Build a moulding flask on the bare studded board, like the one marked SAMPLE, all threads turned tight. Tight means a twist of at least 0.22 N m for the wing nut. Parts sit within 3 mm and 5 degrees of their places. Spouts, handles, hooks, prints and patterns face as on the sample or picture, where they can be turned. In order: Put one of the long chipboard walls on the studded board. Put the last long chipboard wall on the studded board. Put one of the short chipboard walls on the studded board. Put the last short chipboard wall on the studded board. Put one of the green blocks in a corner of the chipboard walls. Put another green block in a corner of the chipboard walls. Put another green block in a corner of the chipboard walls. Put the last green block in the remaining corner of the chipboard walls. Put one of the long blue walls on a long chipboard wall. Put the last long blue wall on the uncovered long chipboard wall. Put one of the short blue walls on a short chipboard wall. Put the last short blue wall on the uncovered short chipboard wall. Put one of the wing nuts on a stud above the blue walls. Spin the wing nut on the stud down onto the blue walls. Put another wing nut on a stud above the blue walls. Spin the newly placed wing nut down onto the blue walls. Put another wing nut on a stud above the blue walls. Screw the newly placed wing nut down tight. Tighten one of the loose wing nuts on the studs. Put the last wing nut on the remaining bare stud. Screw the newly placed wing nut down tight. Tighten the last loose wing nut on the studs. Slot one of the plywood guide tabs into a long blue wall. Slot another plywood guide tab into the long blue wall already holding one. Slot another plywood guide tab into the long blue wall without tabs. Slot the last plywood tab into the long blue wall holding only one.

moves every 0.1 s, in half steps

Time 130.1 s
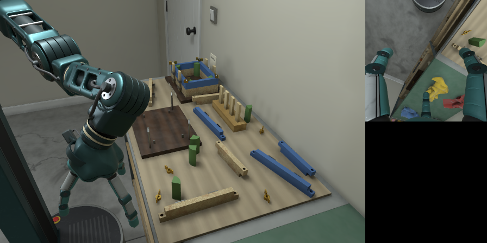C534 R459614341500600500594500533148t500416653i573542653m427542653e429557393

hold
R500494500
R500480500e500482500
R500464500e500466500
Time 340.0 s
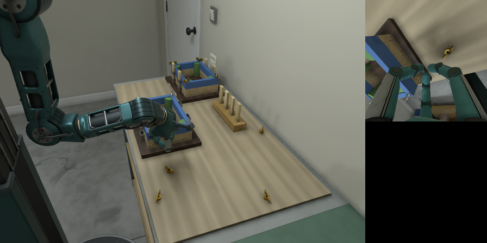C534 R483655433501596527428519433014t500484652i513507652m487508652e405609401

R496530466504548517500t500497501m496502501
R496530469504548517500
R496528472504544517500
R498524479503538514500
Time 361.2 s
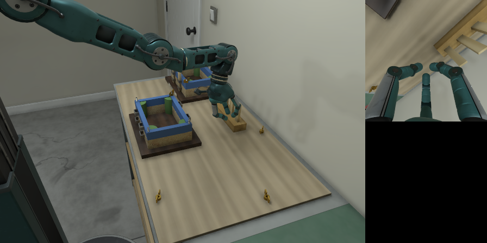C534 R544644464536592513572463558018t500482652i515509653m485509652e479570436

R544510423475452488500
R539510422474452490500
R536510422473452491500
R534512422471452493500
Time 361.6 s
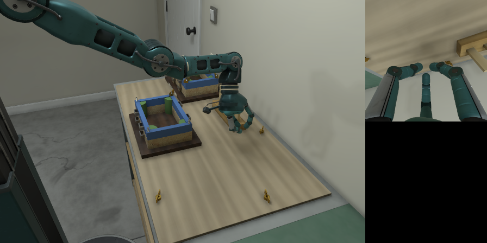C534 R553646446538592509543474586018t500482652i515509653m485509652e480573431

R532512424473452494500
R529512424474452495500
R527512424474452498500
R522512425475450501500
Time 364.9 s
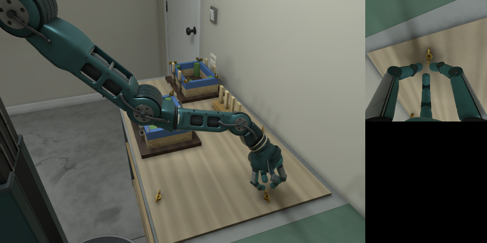C534 R565665396521598501413517547018t500482652i515509653m485509652e474594403

R500524500
R500526500
R500524500
R500518500
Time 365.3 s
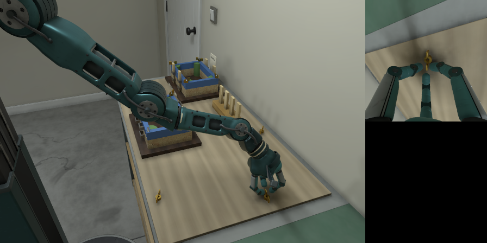C534 R565671396520598501413517546018t500482652i515509653m485509652e477591403

R499512501
R499506501
hold
hold
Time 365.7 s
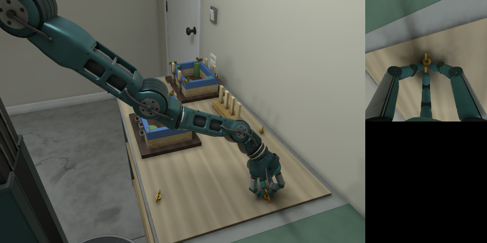C534 R565672396521598501413518547018t500482652i515508652m485509652e478590403

R500502500t500503500i498499500m502499500
Rt500505500i496498500m504498500
Rm504497500
Rt500505500i496498500m505497500
Rt500505500i496497500m505497500
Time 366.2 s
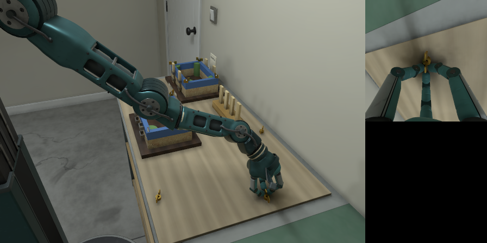C534 R565672396520598501413518547008t500488652i511507652m489506653e478590403

Rt500505500i496498500m505497500
Rt500501500i499500500m505497500
Rt500505497i493496496m507496496
Rt500516491i480488486m519489486
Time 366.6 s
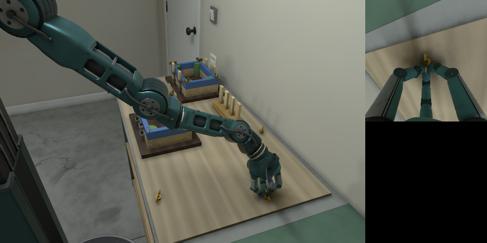C534 R565672396521598501413518547002t500490653i510506653m494504653e478590403

Rt500521487i474485480m524486480
R500498500m522487482
R500492500m521488483
R500486500
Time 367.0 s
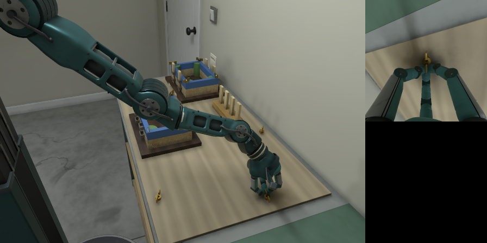C534 R565672396521598502413518547000t500492651i508505652m496502651e478591403

R500482500
R500482500
R500490500
hold
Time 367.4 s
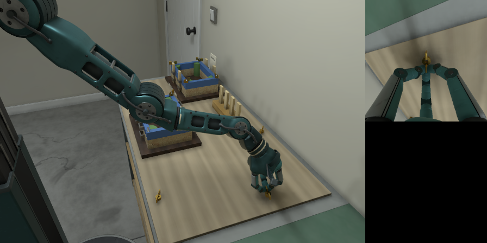C534 R565668396521598501413518547000t500492651i508505652m496502651e476593403

hold
R500494500
R500482500e500484500
R500468500e501466501
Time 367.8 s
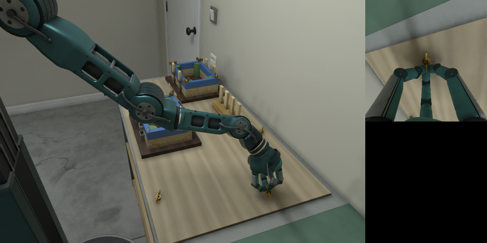C534 R565667396520598501413517547000t500492651i508505652m496502651e475592403

R500462500i476485481m520489484e501460501
R499470499i476485481e500468500
Ri476485481e500484500
Ri476485481
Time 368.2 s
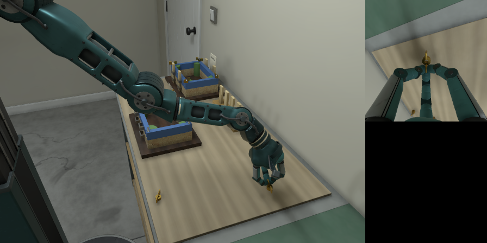C534 R565661396521598501413518547000t500492651i508505652m496502651e476585403

Ri476484481
Ri476484481
Rt501519488i476484481
R497498503t501519488i477484481
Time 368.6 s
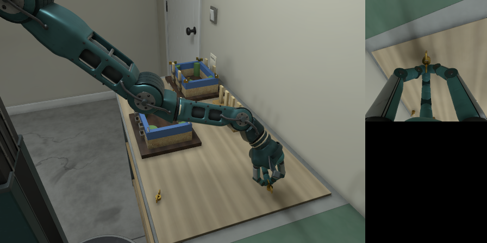C534 R565661396521598501413518547000t500492651i508505652m496502651e476585403

R489490515500506500500t501519488i477484481m519489485
R477482531500510503500t501519488i477484481
R461478548502512504500t501519488i477484481
R447474566502512504500t501519488i477484481
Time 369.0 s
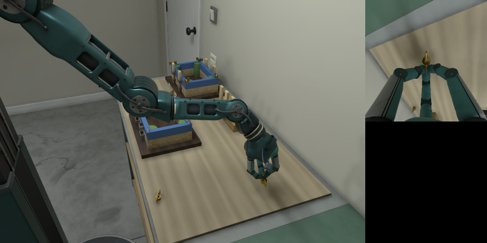C534 R560658402519598501416516552000t500492651i508505652m496502651e470591406

R439472572500512506500t501522485i474482477m522487481
R438472576500512506500t501524483i471481473m525486478
R437474578499512504500t501526481i468479470m528484475
R437476578499512504500t501526481i469479470
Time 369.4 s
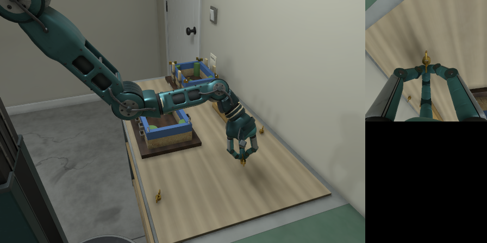C534 R547651419517599499421514559000t500493651i508504651m496502650e459597413

R438476579502512504500t501526481i469479470
R438476579502512504500t501526482i469479470
R437476578500512506500t501526482i469479470m527485476
R438478579500512506500t501526482i469479470
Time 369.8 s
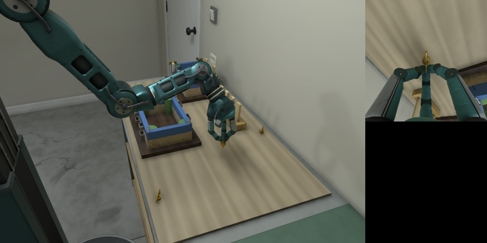C534 R534647434514599499426512566000t500493651i508504651m496502650e453599420

R438478579500512506500t501526482i469479470
R438478579500512506500t501526482i469479470
R437478580500512506500t501526482i469479470m527485476
R437480578499512504500t501526482i469478470m527485476
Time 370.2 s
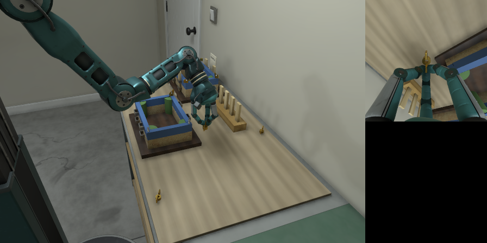C534 R519641454511599497433509573000t500493651i508504651m496502650e450598428

R442484572499512504500t501526481i469478469m527485476
R449488564500512506500t501526481i469478469m527485476
R465500544502510504500t501524483i470479472m525486479
R482512522500508503500t501519488i476482480m518490487
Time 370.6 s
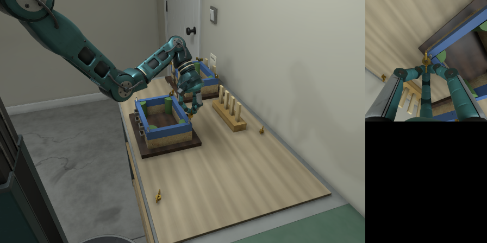C534 R508639467508600496439508579000t500493651i508504651m496502650e448596436

R495512506t501519488i477482480m518491487
R499504501t501519488i477482480
Rt501519488i477482480m518490487
Rt501519488i477482480m518490487
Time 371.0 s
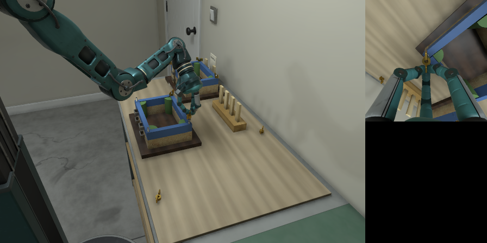C534 R507641468507600496441508580000t500493651i508504651m496502651e448595437

Rt501519488i477482480m518491487
R501504499499500501500t501519488i477482480
R501508499497500503500t501519488i477482480m518491487
R501508499t501519488i477482480m518491487
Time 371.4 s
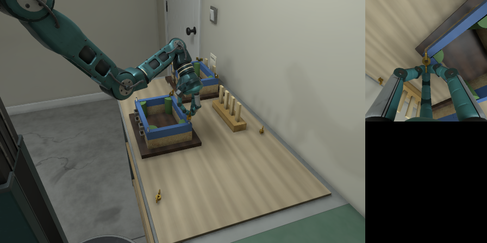C534 R507642468506600495440508580000t500493651i508504651m496502651e448595437

R500506500t501519487i477482479m518491487
R500508500t501519487i476482479m517491487
R500510500t501519487i476482479m517491487
R500510500t501520488i477482480
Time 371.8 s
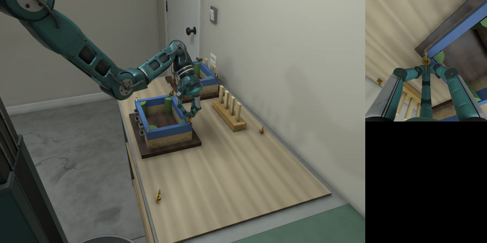C534 R507644468506600495440508580000t500492651i508504651m496502651e448595437

R500510500t502520488i477482480m517491488
R500508500t502520488i476481479m517491488
Rt502520487i476481479m517491488
Rt502520487i476481479m517491488
Rt502520487i476481479m517491488
Rt502520487i476481479m517491488
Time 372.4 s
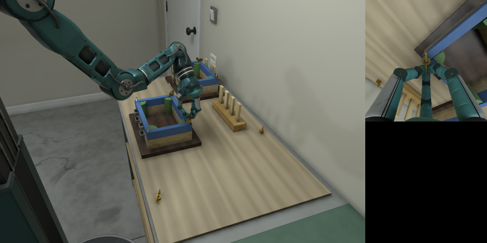C534 R507645468506600495440508580000t500492651i508504651m496502651e448595437

R500502497t502520487i476481479m517491488
R500506497501502501500t501516490i480485484m513493491
R500506500t500506497i492494495m505497497
Rt500499500i501500500m499500500
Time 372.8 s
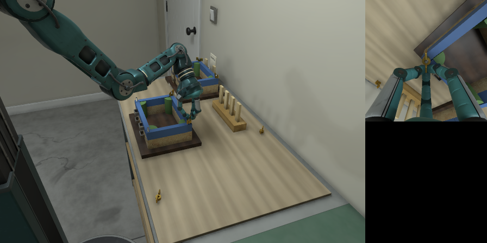C534 R507646468505600495441507580000t500492652i508505652m495503651e448595437

Rt500499500
Rt500499500i501501500m499501500
Rt500498499i501501499m498501499
Rt500495500i504502500m495503500
Rt500492500i507504500m491505501
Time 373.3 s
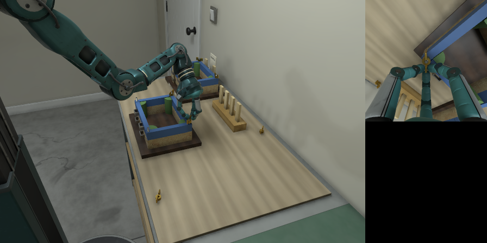C534 R507646468505600495441507580008t500487652i512507652m491505651e448595437

Ri505503501
hold
Rt500499501
hold
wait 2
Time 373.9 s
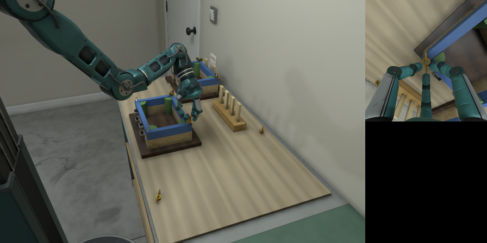C534 R507646468505600495441507580019t500481653i516509652m485509652e448595437

R498500496501496501500t500498500i502501500m498501500
R497498494501492501500m497502500
R497498494501490501500t500495500i504502500m495503500
R497498494502490504500t500498500i502501500m497501500
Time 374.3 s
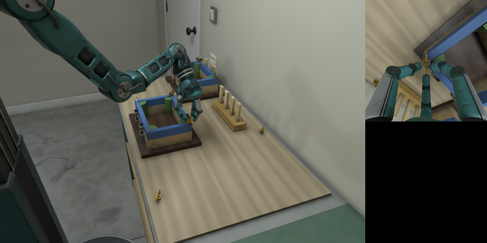C534 R506646467505600497437506578025t500479653i518510652m482510652e447596436

R495498493502492504500t500495500i505503500m495503500
R495498493501492501500t500498500i502501500m498501500
R493498493501490501500t500494500i505503500m495503500
R491498495502490504500t500498500i502501500m498501500
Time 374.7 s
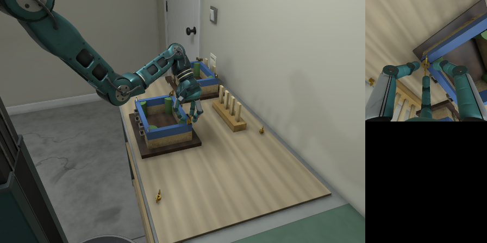C534 R505646466503600498432503573034t500474653i522513652m478513652e446598433

R490500493502492504500t500494500i506503500m495503500
R490500493501492501500t500498500i502501500m498501500
R488500495501490501500t500494500i506503500m494503500
R487500496503492503500
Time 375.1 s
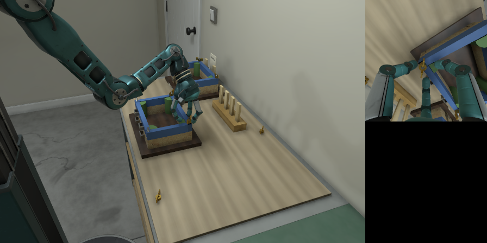C534 R503645465501600499428501569042t500470653i526515652m474515652e444600431

R484498494501496501500
R478498491
R469500498
R465500508
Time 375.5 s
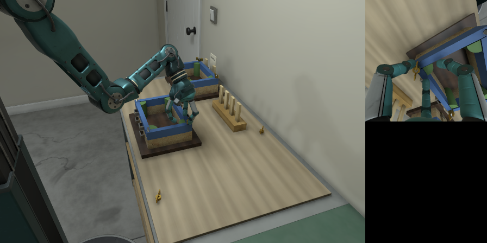C534 R498645464500600500426500567052t500465653i530517652m470517652e441602429

R470502521
R479502532t500502499
R493500537t500503499
R509500538t500504499
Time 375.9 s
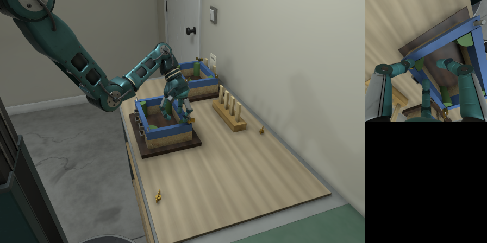C534 R494646469500600500426500567053t500463653i530517652m470517652e440601432

R524500533t500505499
R535500521
R540500504
R539500490
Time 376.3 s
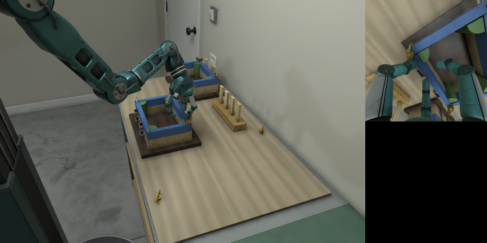C534 R499645474500600500426500567049t500470652i530517652m470517652e444598436

R532502475t500497500
R518500465t500496501
R501500460t500494501
R486502462
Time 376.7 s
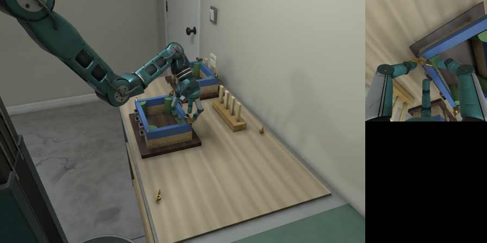C534 R504646468500600500426500567050t500468652i530517652m470517652e445599432

R472502471t500495501
R464500483
R463500501
R465500517
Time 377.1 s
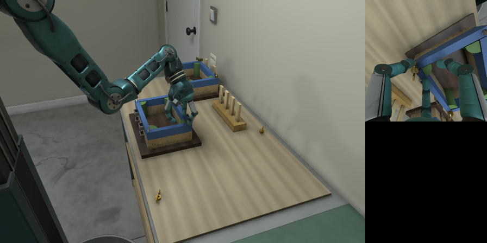C534 R498646464500600500426500567054t500462653i530517652m470517652e440602428

R474502528t500502500
R487502537t500504500
R504500539t500505499
R518500536t500506499
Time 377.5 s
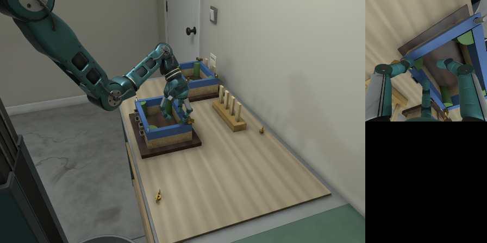C534 R494646470500600499426500567053t500463653i530517652m470517652e440601432

R532500527t500504499
R540500515t500503500
R542500495
R536500479t500498501
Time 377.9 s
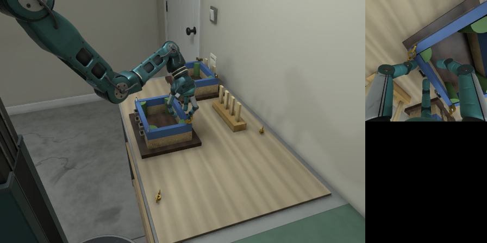C534 R500646474500600500426500567049t500470652i530517652m470517652e445597436

R523500469t500496501
R508500461t500495501
R491500462t500494501
R477502468
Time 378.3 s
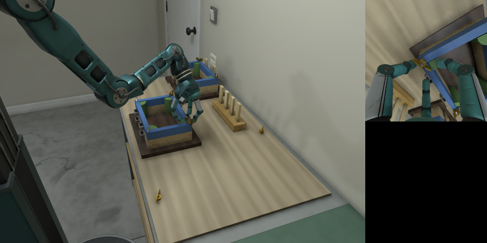C534 R503646466500600500426500567051t500467652i530517652m470517652e444600431

R467502480t500496501
R462500494t500498500
R462500511
R470500524t500502499
